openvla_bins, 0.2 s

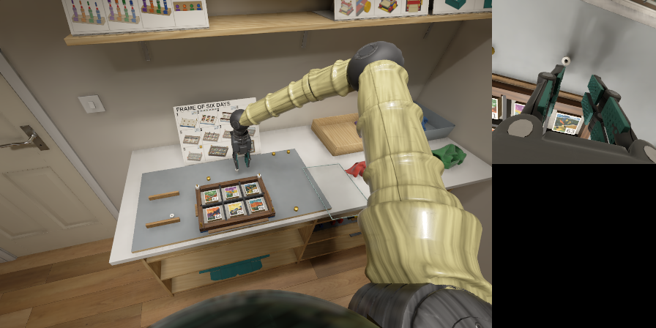R -21 -10 1023, 1 72 69, 97 -16 16, 38. Base. Head -24 44. Camera 1651, 0 -72 -70

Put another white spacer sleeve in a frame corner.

113 132 145 128 128 128 87 128 128 128 128 128
